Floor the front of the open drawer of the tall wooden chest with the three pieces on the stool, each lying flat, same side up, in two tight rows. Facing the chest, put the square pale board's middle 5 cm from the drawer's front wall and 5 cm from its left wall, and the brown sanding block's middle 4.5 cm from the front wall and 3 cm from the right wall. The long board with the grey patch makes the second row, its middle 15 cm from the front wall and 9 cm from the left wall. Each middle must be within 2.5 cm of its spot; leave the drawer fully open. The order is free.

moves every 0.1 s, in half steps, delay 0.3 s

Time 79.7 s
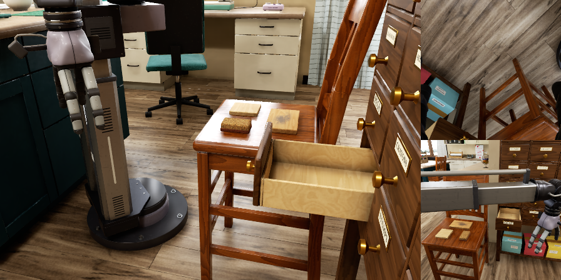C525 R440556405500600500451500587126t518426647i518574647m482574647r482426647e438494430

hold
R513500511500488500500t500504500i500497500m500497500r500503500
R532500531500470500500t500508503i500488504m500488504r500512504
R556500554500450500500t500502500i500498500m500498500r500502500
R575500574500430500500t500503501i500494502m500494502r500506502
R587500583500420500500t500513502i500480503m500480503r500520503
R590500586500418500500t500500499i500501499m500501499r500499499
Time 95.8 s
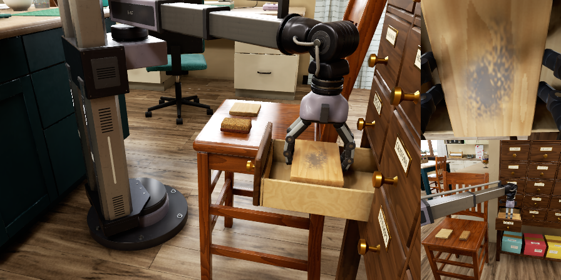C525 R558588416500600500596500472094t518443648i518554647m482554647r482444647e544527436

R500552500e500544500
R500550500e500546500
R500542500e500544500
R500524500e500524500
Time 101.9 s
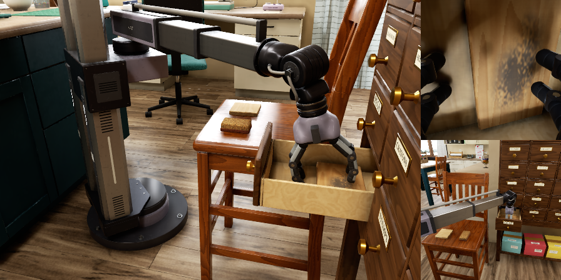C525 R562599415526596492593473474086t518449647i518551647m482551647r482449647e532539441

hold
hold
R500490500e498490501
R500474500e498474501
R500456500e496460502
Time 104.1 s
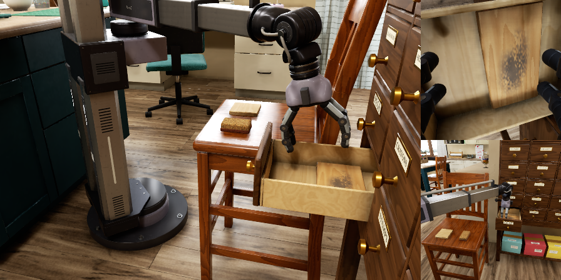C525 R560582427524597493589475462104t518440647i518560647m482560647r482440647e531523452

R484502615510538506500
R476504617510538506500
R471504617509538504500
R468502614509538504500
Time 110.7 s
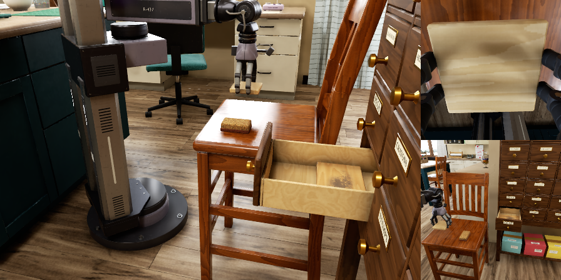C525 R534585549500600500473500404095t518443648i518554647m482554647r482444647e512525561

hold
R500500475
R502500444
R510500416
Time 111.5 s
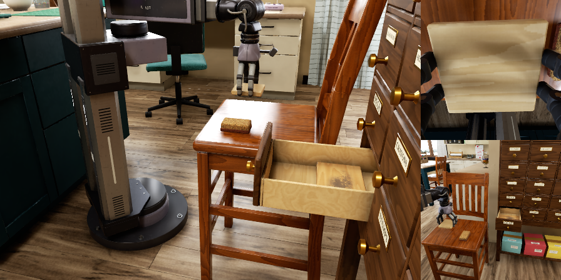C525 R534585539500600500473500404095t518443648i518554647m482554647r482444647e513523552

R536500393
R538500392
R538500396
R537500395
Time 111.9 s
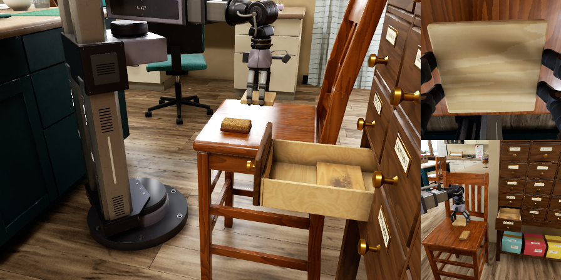C525 R541585512500600500473500404095t518443648i518554647m482554647r482444647e520523530

R537500395
R536500393
R533500390
R525500389
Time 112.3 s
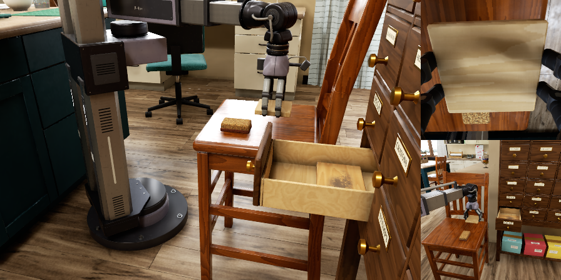C525 R549585489500600500473500404095t518443648i518554647m482554647r482444647e530523509

R520500388
R510500391
R500500389
R492500387
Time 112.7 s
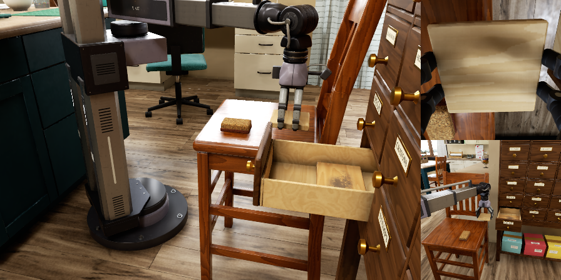C525 R555585465500600500473500404095t518443648i518554647m482554647r482444647e538523486

R482500388
R473500401
R471500416
R474500434
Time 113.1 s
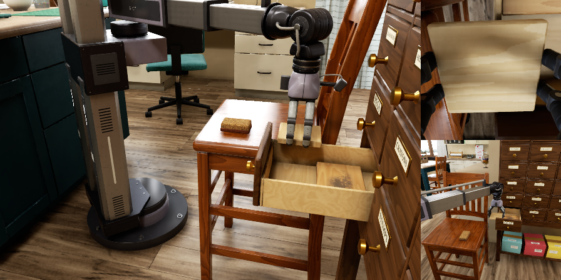C525 R555585441500600500473500404095t518443648i518554647m482554647r482444647e540523463

R480500458
R490500481
R496500493
hold
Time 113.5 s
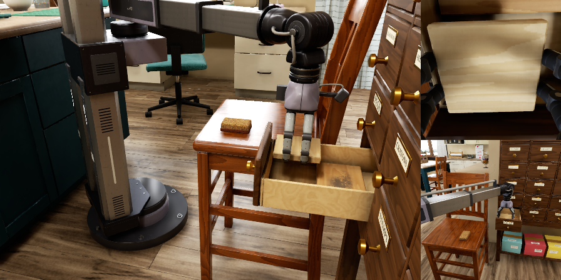C525 R549585424500600500473500404095t518443648i518554647m482554647r482444647e535523446

hold
R501504502
R501516502e500518500
R500534500e500532500
R500548500e499544498
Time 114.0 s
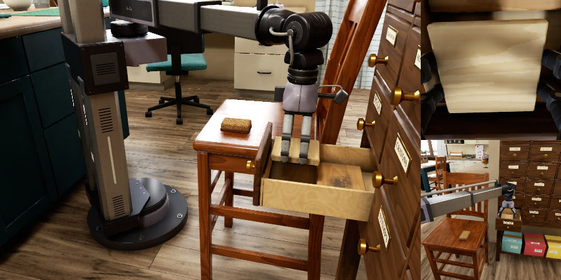C525 R548585423500600500473500404095t518443648i518554647m482554647r482444647e534523444

R500556500e499546498
R500556500e500544500
R500554500e500544500
R500544500e500544500
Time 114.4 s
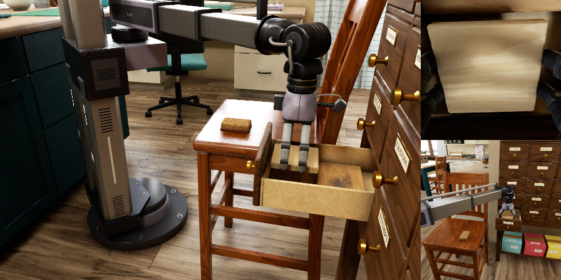C525 R548591423500600500473500404095t518443648i518554647m482554647r482444647e534530444

R500528500e500528500
hold
Rt500509501i500482500m500481500r500523500
hold
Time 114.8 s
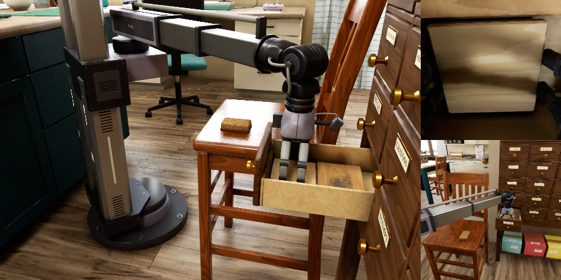C525 R548600423500600500473500404095t518443648i518554647m482554647r482444647e534539444

hold
Rt500508501i500485501m500484501r500520501
R501500502t500503501i500494501m500493501r500508501
Rt500499500i500501500m500501500r500499500
Ri500501500m500501500r500499500
Rt500498500i500501500m500502500r500498500
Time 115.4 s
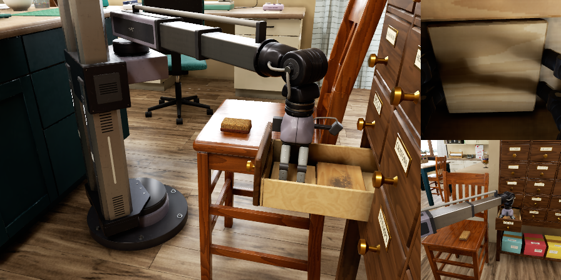C525 R548602423500600500473500404095t518443648i518554647m482554647r482444647e534541444

Rt500498500i500502500m500502500r500498500
Rt500498500
R500492500m500502500e500492500
R500484500i500502500e500484500
R500482500t500500499e500482500
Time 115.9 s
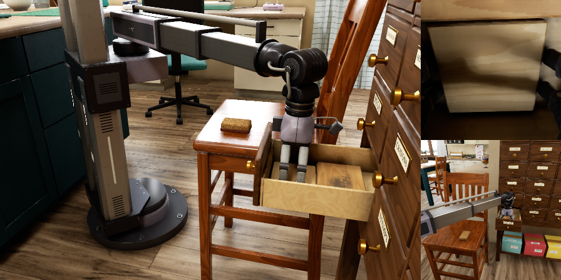C525 R548602423500600500473500404101t518440648i518557647m482557647r482441647e534541444

R500490500t500501499i500502499m500501499e500490500
Rm500501499
hold
Ri500501500m500501500
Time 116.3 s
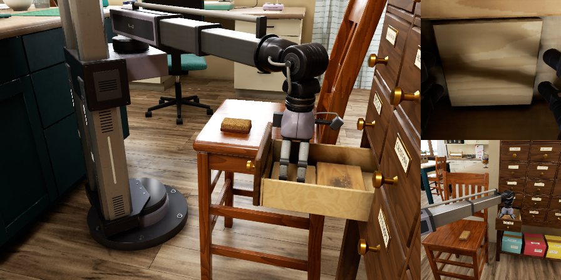C525 R548599423500600500473500404103t518439647i518558647m482559647r482440647e534538444

hold
R499500498502500499500
R497498490516500496500
R493496479529500491500t500503500i500497500m500497500r500502500
R491492471534500491500t500509500i500492500m500491500r500508500
R493488474529500491500t500512500i500488500m500488500r500511500
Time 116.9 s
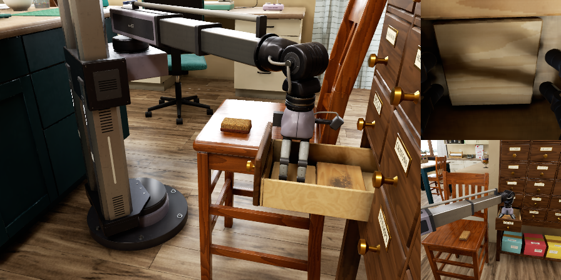C525 R548599423500600500473500404104t518440647i518560647m482560647r482440647e534538444

R496492484518500495500i500489500m500489500r500512500
Rt500506500i500495500m500495500r500505500
Rt500501500i500499500m500499500r500501500
Ri500489500m500488500r500511500
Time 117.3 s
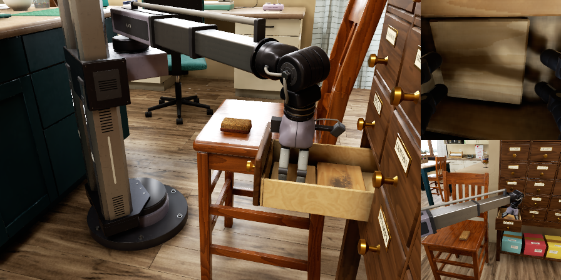C525 R547598419506597522473522406089t518448647i518553647m482553647r482447647e530538427

Rt500496500i500498500m500498500r500502500
R500500500t500501500
R500504500
R500512500e499512498
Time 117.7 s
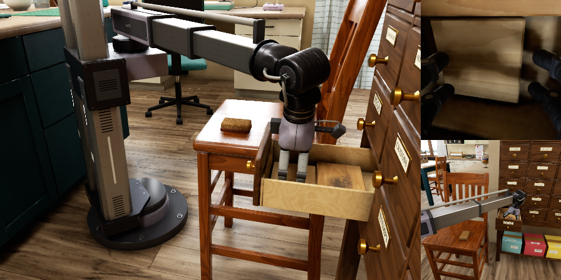C525 R547597418507597525474525407078t518453647i518546647m482546647r482453647e530538425

R500514500e499514498
Rm500501500
hold
hold
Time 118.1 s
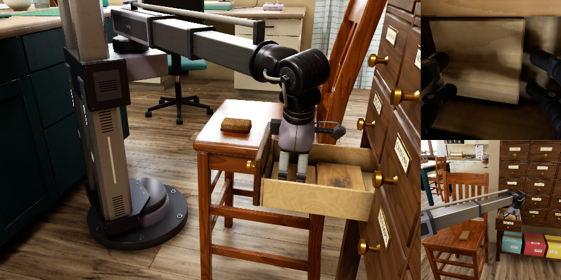C525 R547598418507597524474525407076t518453647i518545647m482545647r482455647e530539425

hold
R502500508t500499500i500502500m500502500r500498500
R505500518
R507500526i500502500m500502500r500498500
R508500528t500499500
